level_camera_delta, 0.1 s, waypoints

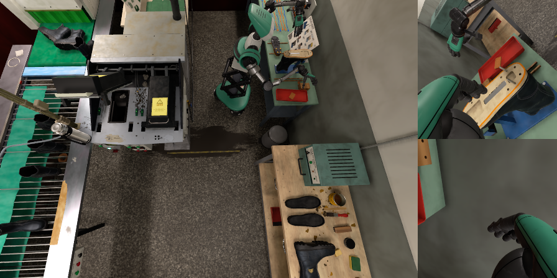R 1016 1415 958, 22 63 -74, 96 0 29, 96, tips 15 -12 123, 21 106 124, 4 106 126, -12 107 122, -28 104 102. L 878 1280 1494, 21 98 -1, -2 2 100, 96, tips 15 12 123, 21 -105 125, 4 -106 125, -12 -107 121, -28 -104 102. Base. Camera 2448, 1 96 27, 100 -1 0

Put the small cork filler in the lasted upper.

R485514537527506506500t500500500i501500500m500500500r500500500l500499501 L500500500t500500500i500499500m500500500 B500500500
